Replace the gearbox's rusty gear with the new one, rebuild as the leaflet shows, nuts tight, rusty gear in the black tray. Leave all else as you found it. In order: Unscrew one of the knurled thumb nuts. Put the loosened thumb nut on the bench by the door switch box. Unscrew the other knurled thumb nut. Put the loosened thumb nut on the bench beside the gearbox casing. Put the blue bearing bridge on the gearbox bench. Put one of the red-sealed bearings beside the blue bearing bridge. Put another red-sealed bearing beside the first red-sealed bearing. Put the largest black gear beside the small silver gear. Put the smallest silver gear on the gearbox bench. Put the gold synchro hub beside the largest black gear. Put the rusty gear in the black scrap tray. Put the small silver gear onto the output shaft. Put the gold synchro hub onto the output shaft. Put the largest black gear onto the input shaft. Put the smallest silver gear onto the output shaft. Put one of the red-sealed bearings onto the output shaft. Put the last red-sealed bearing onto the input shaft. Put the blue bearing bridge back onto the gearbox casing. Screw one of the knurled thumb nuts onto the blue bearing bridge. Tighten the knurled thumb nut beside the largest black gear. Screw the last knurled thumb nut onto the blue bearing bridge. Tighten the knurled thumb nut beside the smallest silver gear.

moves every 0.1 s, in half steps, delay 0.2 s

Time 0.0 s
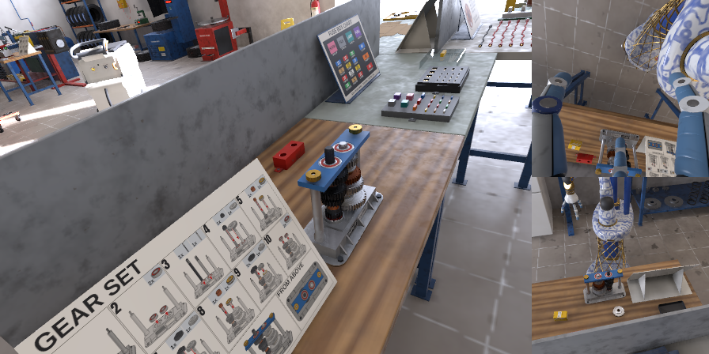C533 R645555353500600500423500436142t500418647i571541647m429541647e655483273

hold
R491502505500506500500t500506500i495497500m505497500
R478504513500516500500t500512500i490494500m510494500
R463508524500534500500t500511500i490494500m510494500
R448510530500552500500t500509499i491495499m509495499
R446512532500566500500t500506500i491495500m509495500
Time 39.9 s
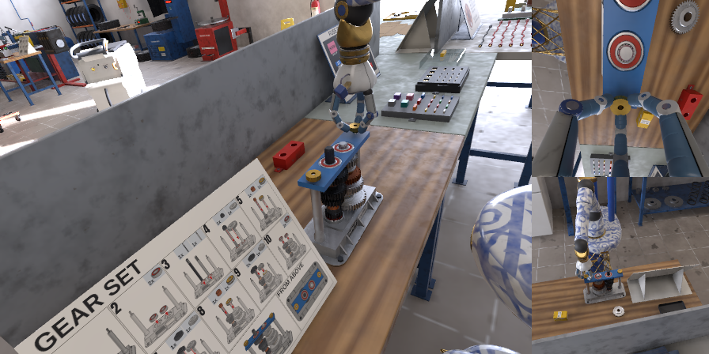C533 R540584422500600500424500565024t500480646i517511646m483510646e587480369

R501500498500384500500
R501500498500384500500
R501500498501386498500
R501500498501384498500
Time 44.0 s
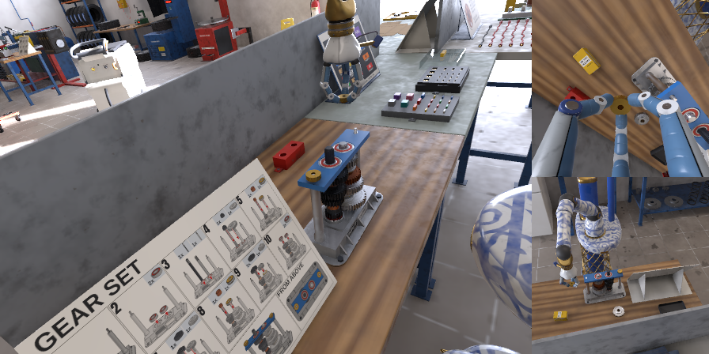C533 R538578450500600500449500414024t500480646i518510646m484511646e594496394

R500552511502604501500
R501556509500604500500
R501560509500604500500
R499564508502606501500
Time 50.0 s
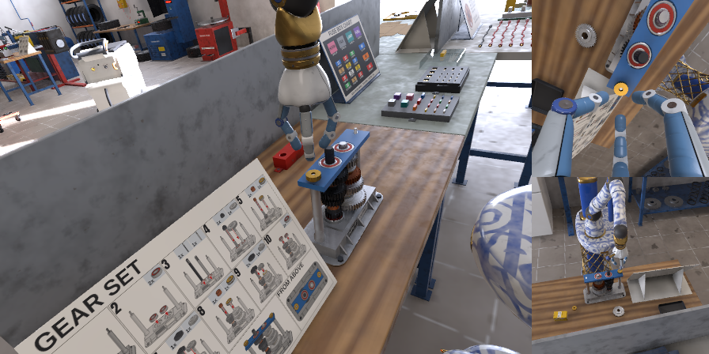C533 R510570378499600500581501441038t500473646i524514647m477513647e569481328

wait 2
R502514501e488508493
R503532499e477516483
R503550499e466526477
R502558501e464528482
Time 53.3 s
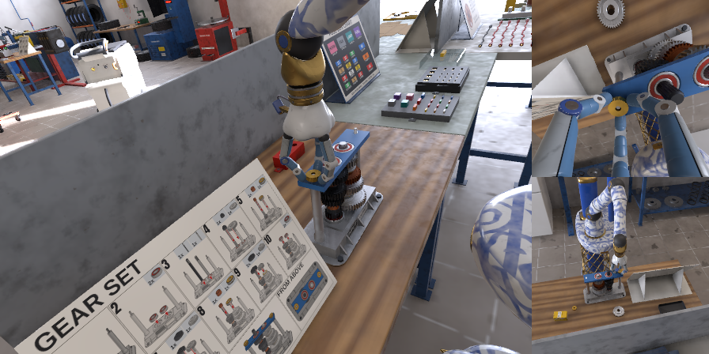C533 R511585379500600500596500527028t500476647i516509647m479512646e564484332

R500500500500384500500t500513495i489492493m511493495
R503498499500384500500t500518492i482488488m518489490
R503498499501384498500t500519492i481486487m517490490
R504498500499382497500t500518492m516490491
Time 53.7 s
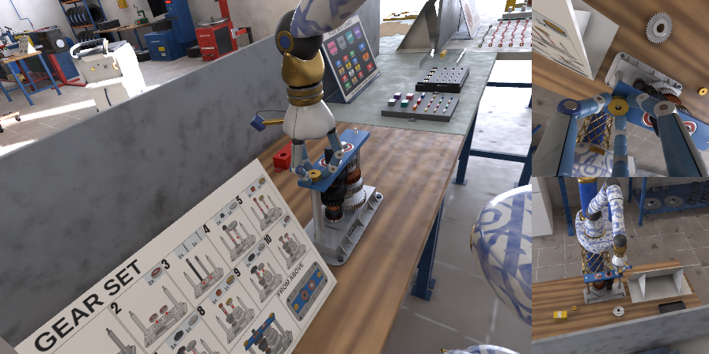C533 R511585379500600500543500590024t500478647i514510646m483510645e568482338

R504498500498384499500
R506498501498384499500m514489492
R506498501500384500500
R506498501501382498500e509498515
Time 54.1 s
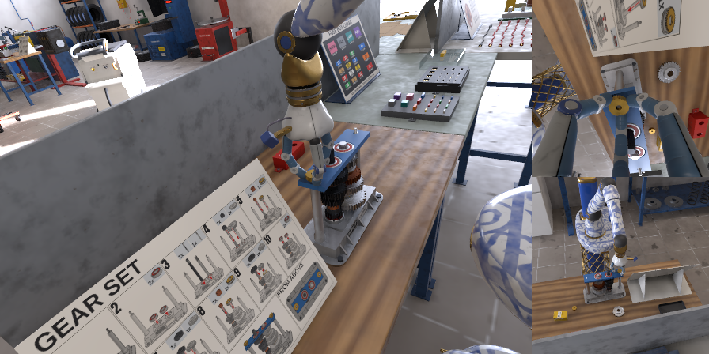C533 R510585379500600500460500592023t500478646i515510646m484511645e570480343

R506498502501384498500
R506498502499382497500
R507498505499384497500
R507500505501384498500
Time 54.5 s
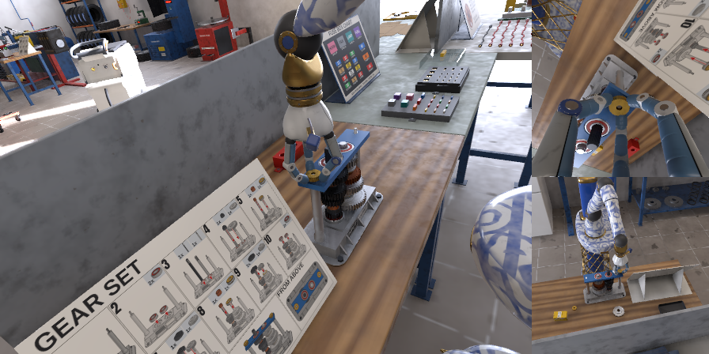C533 R510585378500600500405500530023t500479646i515510646m484511645e572480347

R507498505500384500500t500516493i481484487
R507498505498384499500
R504500506501386498500
R504500506501384498500t500515493m515488491
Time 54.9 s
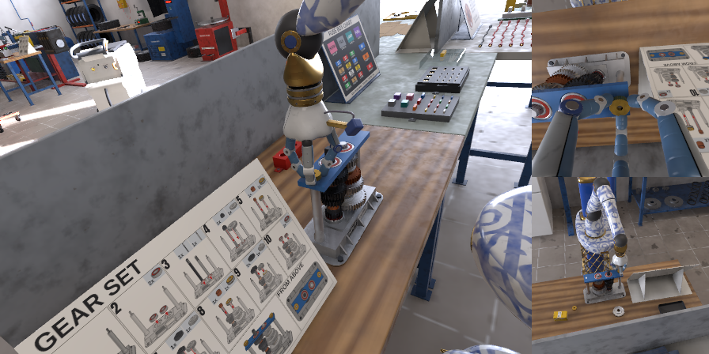C533 R510585378500600500415499448023t500480646i515511646m483512645e574480351

R504500506501384498500
R504500506500384500500
R504500506500386500500
R502500505500386500500i481483486m516488490
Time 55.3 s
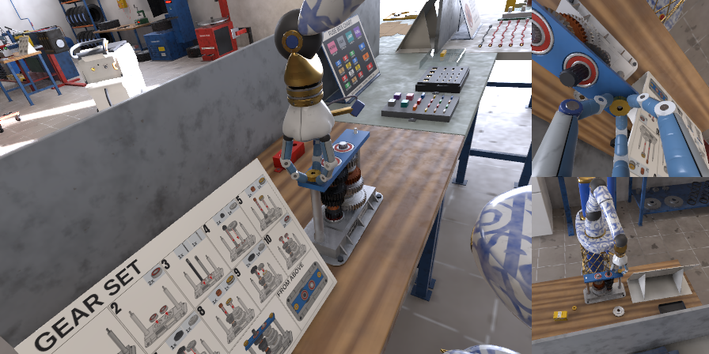C533 R511585378500600500483500401023t500480646i515511646m483512645e576480356

R502500505501382498500e504502515
R502500505501382498500
R500500504500386500500
R500500504500392500500
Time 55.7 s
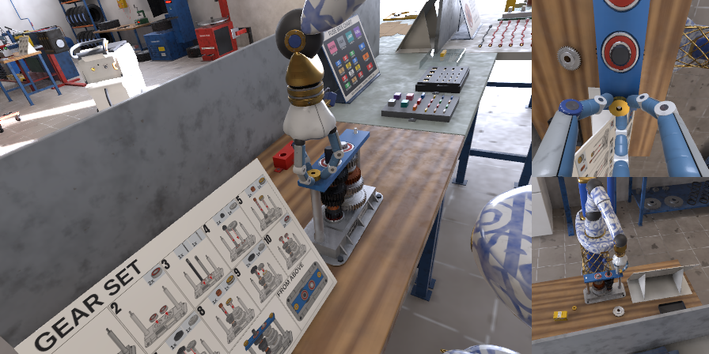C533 R511585378500600500563500422023t500479646i514510646m483512645e578480359

R501500503500414500500e514508539
R499500502498442499500i483483488e518514555
R501500503498472499500
R499500502500490500500
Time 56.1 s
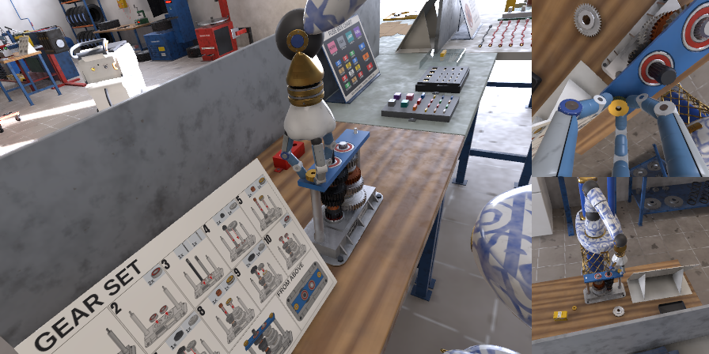C533 R511585379500600500597500474023t500479647i514510646m483511645e581482367

hold
hold
R499498502500506500500t500513495i487489491m512491494e504504511
R500498500500512500500t500504498i496495497m504497498e505504513
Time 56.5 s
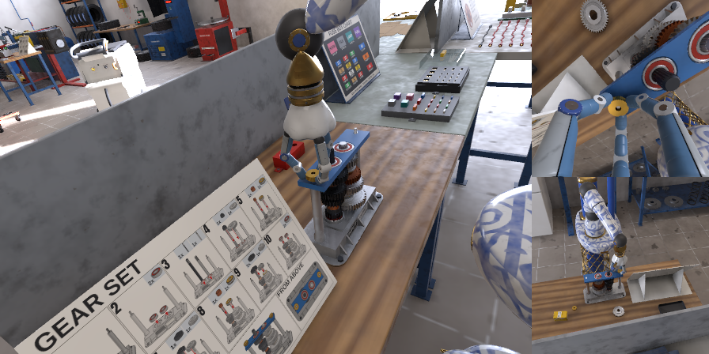C533 R511585379500600500598500479023t500479647i514509646m483511645e581482369

R499498502500526500500t500499500i501500500m499500500
R499496502500544500500t500499500i501500500m499500500
R500496500500574500500t500498500i501501500m499500500
R500498500500598500500t500498500i501501500m499500500
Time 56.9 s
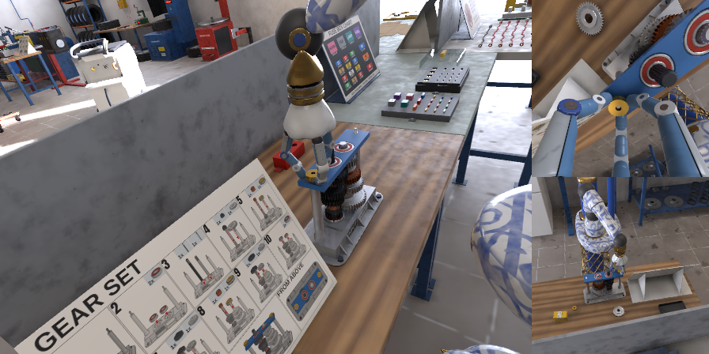C533 R511584379500600500592500462027t500477647i516510646m481513646e582482369

R500500500500610500500t500497500i502502500m498501500
R500500500500616500500m498500499
R500500500500616500500m498500499
R500498500500616500500m499500499
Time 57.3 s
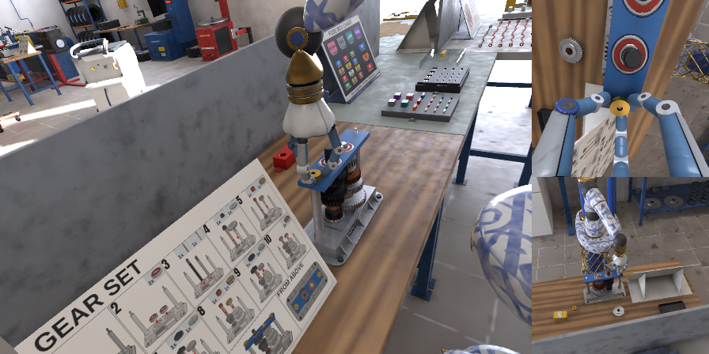C533 R511584379500600500540500408032t500474647i518512647m479514646e580481365

R500498500500618500500i503501500
R500500500500616500500i504502500m501499501
R500500500502614501500
R500500500502616501500i502501500m500499501
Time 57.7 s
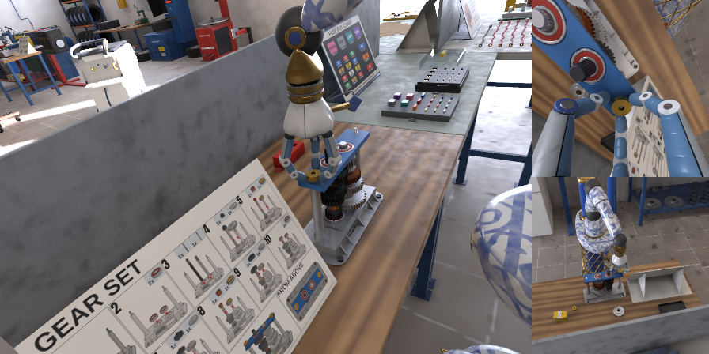C533 R511584379500600500457500410035t500474647i520513647m478514645e578480360

R500498500500616500500
R500498500500614500500i501500500
R500500500500616500500
R502500501500618500500m499500501
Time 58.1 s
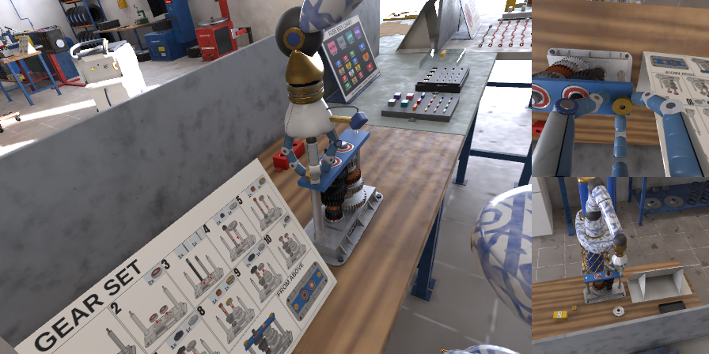C533 R511584379500600500404500471036t500474647i522514647m478513646e576479355

R502500501500616500500
R500500500500616500500
R500500500502616501500
R500498500502614501500
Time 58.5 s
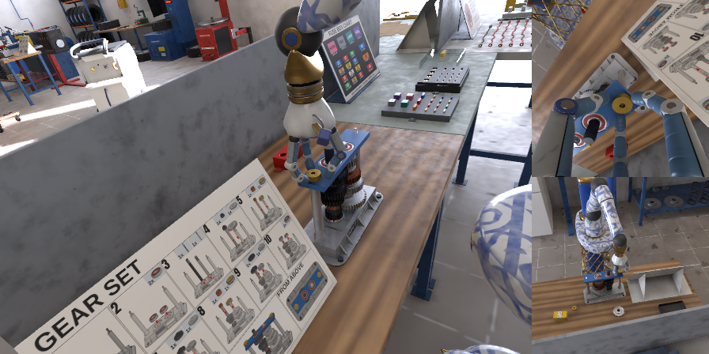C533 R511584379500600500416501554037t500474647i523514647m477513647e574479351

R500498500499616502500
R500500500499614502500
R500500500500616500500
R500500500502616501500
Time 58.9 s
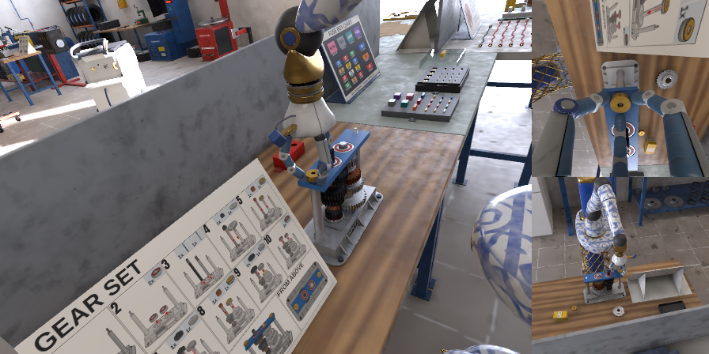C533 R511584379500600500484500599037t500474647i523514647m477513647e573480347

R500498500502616501500
R500498500500616500500
R500500500500614500500
R500500500500616500500
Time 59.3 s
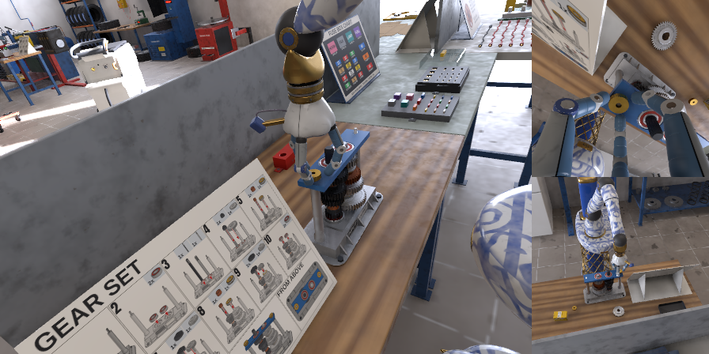C533 R511584379500600500564500577037t500474647i523514647m477513647e571480343

R502500501502616501500
R500500500502616501500
R501502498500614500500
R500502500500608500500
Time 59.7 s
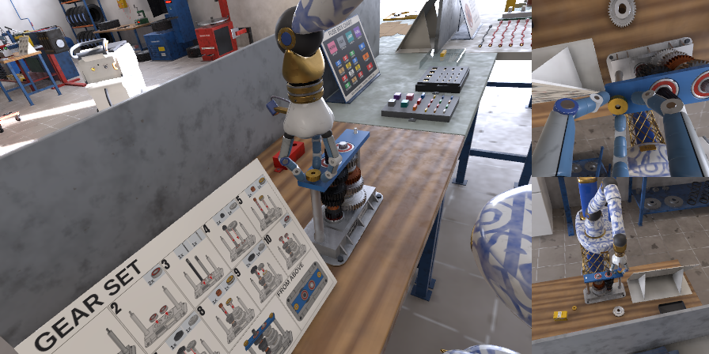C533 R511584379500600500600500504037t500474647i523514647m477513647e568481338

R500502500500584500500e484512471
R500502500500558500500e481514468
R500500500500528500500
R500500500
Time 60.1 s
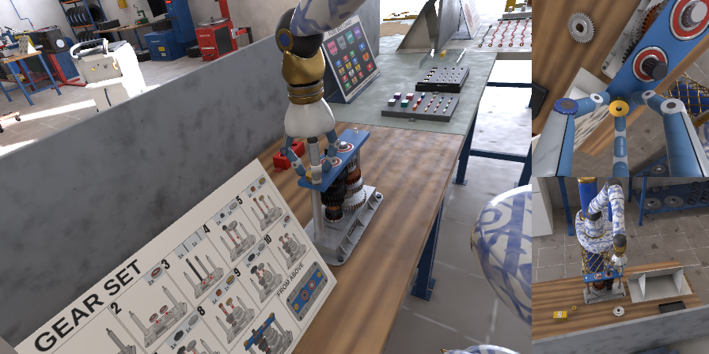C533 R511585379500600500583500444037t500474647i523514647m477513647e565484332

R502500501502502501500
R500500500
hold
Rt500503500i498498500m503498500
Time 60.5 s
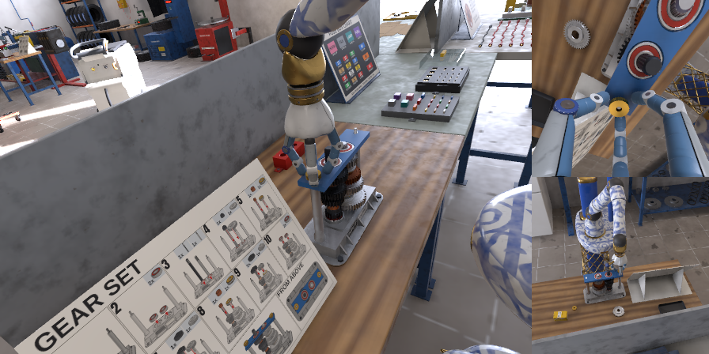C533 R511585379500600500580500440037t500474647i523514647m477513647e565484331

Rt500506500i496497500m505497500
Ri496497500m505497500
Rt500506500i496497500m501500499
Rt500501500i496497500
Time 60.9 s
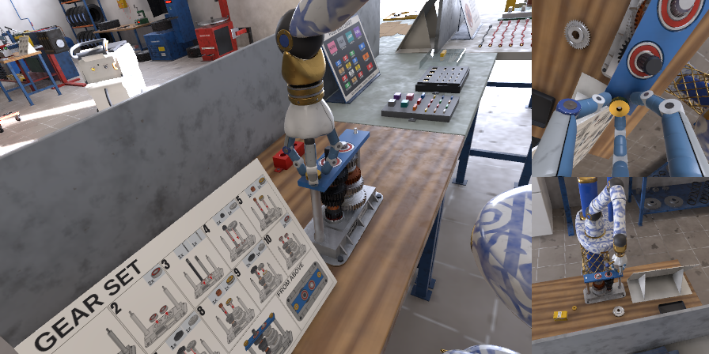C533 R511585379500600500580500440029t500478647i520512647m479512648e565484331

Ri495497500
Ri495497500
Rt500506498i496498498m506497498
Rt500512495i489494493m513492494
Rt500514494i486492492m516490493
R500500500498496499500
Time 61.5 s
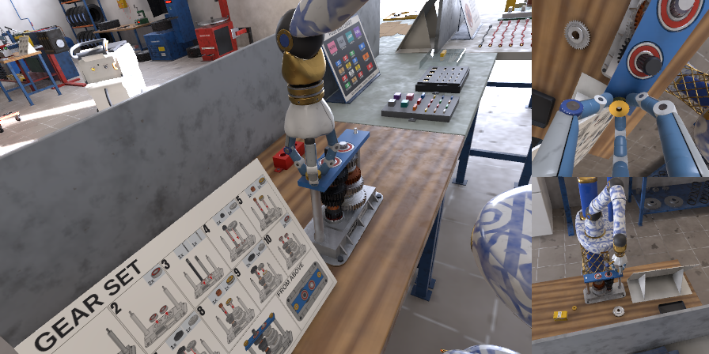C533 R511585379500600500580500440024t500481647i515509646m480512646e565484331

R500498500498480499500m515490493e494504493
R500498500500460500500t500513494i486493492m515490492
R501498498500430500500m516490492
R501498498500404500500t500514493i486492491m517490491
R501500498500386500500t500516492i484491490m519489490
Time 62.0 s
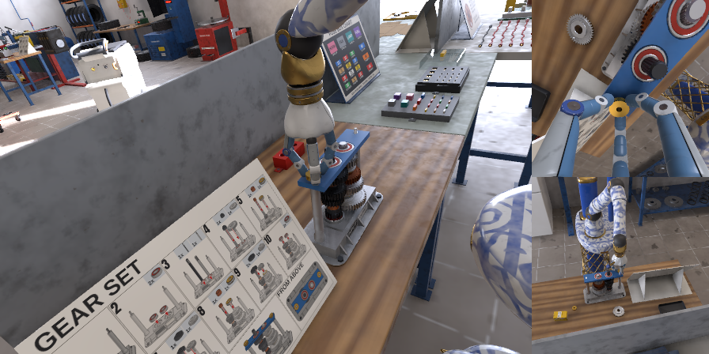C533 R511585379500600500591500458024t500481647i515508646m480511646e565484332

R503498497501382498500t500517492i483490490m521488489
R503498497501382498500
R505498498498384499500
R507498499498382499500m519488490
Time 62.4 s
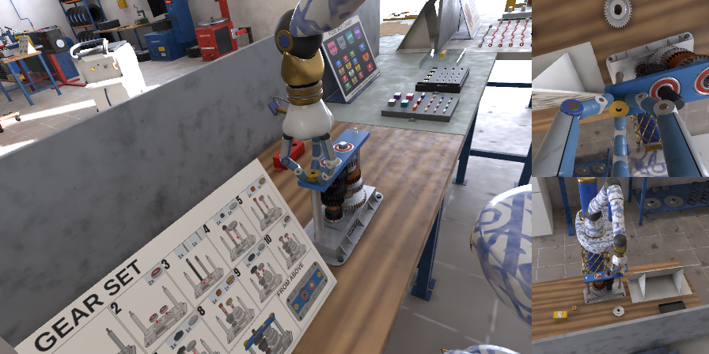C533 R510585379500600501593500537023t500480647i515507646m480511646e567482337

R506500501501382498500
R506500501501382498500i481492489m517488490
R508498501499382497500
R508500501499382497500
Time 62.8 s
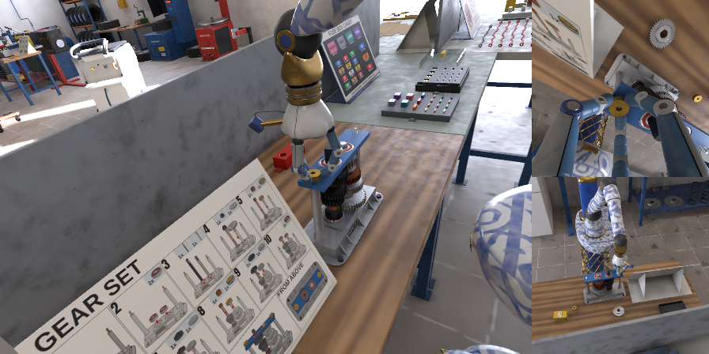C533 R510585379500600501534500594023t500480647i516507646m482511646e570480342

R507500503501382498500
R507500503500382500500
R508500506499384497500i479493489m516487490
R508500506499384497500
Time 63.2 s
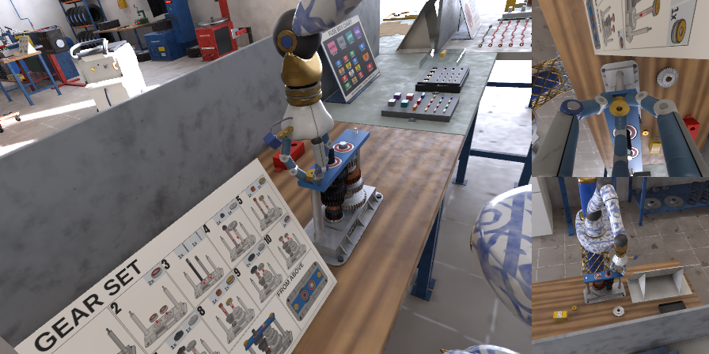C533 R510585378500600500451500587023t500480647i516507646m482511646e572480347

R506500507501384498500
R505500509500382500500
R505500509500382500500i479491488m517485490
R503500508500384500500
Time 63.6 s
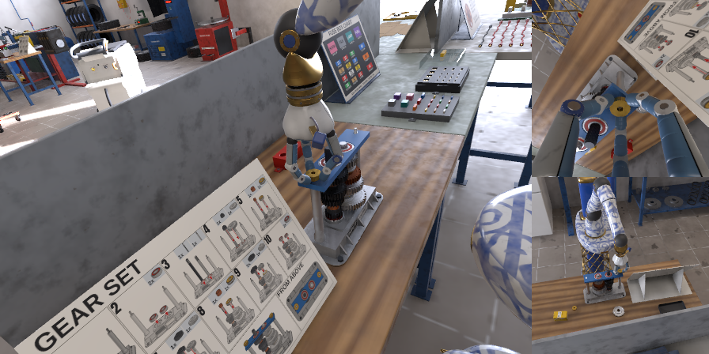C533 R511585378500600500402500520023t500481646i516508646m481512646e574479352

R501500507501382498500
R501500507501382498500
R501500507500382500500
R499500506500384500500m519487489
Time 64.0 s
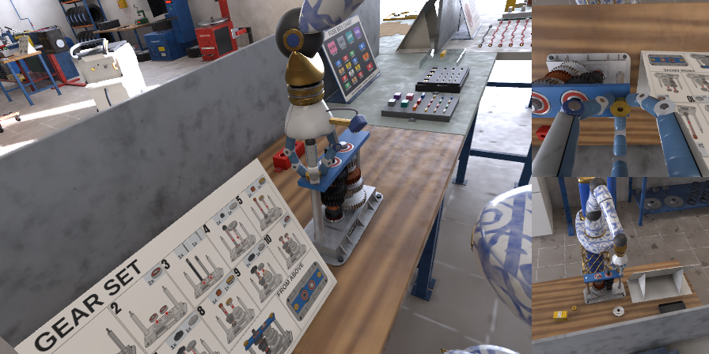C533 R511585378501600500420500440023t500482646i516509646m480511646e576480356

R498500506500384500500
R498500504500384500500
R498500504500382500500
R499500502500382500500
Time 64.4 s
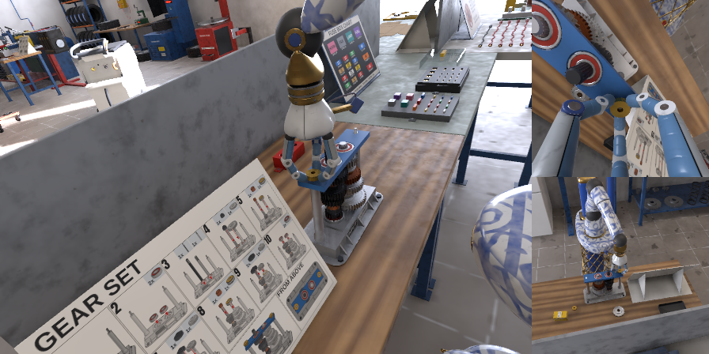C533 R511585379501600500492500400023t500482646i515510646m479511647e578480361

R497500501500384500500e507504518
R498500499500386500500i483489490m521488489
R499500497500388500500
R501500498500412500500m522488488
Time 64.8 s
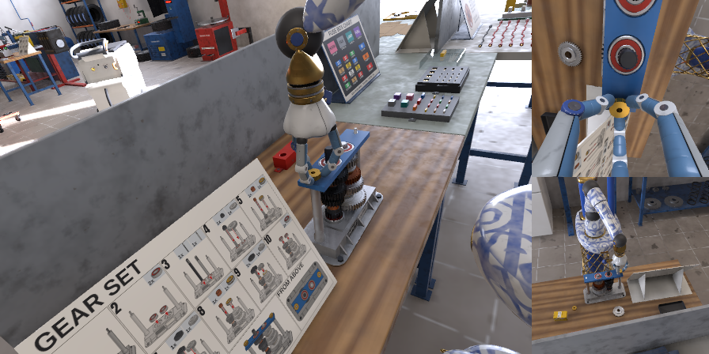C533 R511585379500600500570500429023t500482646i513510645m478511647e580481365

R502500496500444500500e508508523
R502500496500472500500
R502500496498490499500
hold
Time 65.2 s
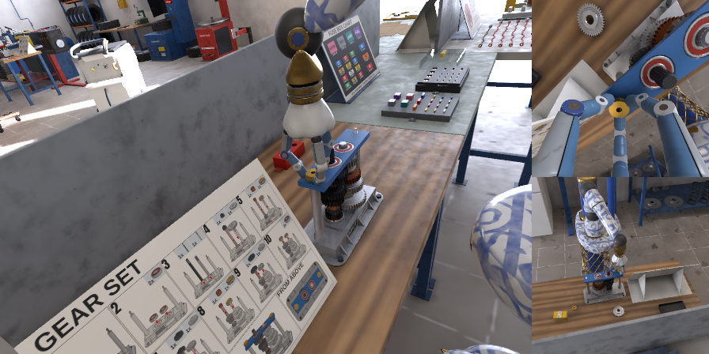C533 R511584379500600500597500477023t500481646i514508646m479511646e582482369

hold
R503500497500506500500t500513494i487493492m516490492
R503498497500512500500t500504498i495497498m506497498e502500505
R503498497500526500500t500499500i500501500m499500500
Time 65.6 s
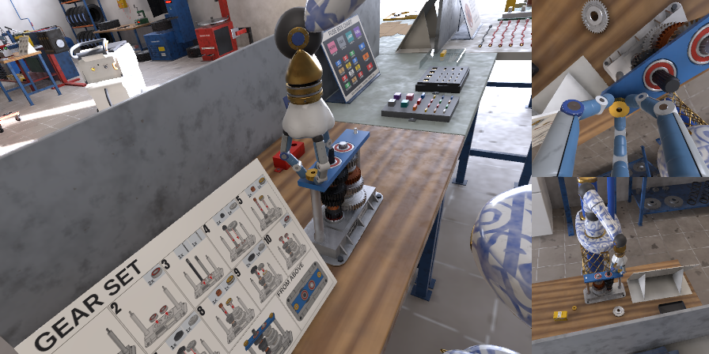C533 R511584379500600500598500479023t500481646i514508646m480511646e582482370

R503498497500544500500t500499500i500501500m499501500e501500498
R501498498500572500500t500499500i501502500m498501500
R500498500500598500500t500499500i501501500m498501500
R500498500500612500500t500496499i505503500m496502500
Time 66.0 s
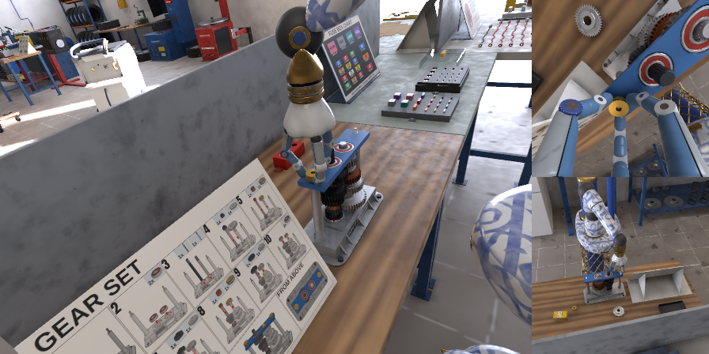C533 R511584379500600500590500456028t500478647i517509646m479512646e582482369

R500498500500616500500i505503500m498502500e486490466
R500498500500616500500i505503500m500501500
R500498500500616500500m501500500
R500500500500614500500
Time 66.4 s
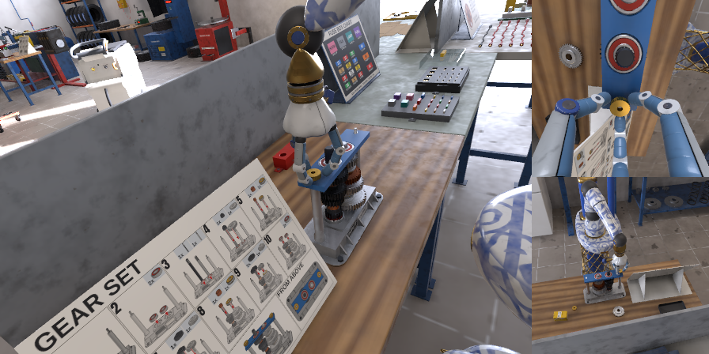C533 R511584379500600500529500404036t500474646i521512646m476514647e580480363

R500500500500616500500
R500500500500616500500
R500498500500616500500
R500498500500616500500
